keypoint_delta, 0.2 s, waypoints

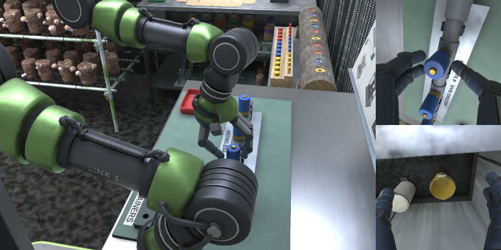R -42 530 294, 0 100 0, 98 0 -21, 126, tips 0 -75 146, 12 74 147, -12 74 147. L 75 501 599, 31 95 -4, -94 31 13, 36, tips 0 28 146, 12 -26 147, -12 -26 147. Base. Camera 617, -2 58 81, 100 4 0

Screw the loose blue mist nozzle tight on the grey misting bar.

R499500500501500500501499500 L506500475491501511486499584t500501500i500500500m500500500 B500500500
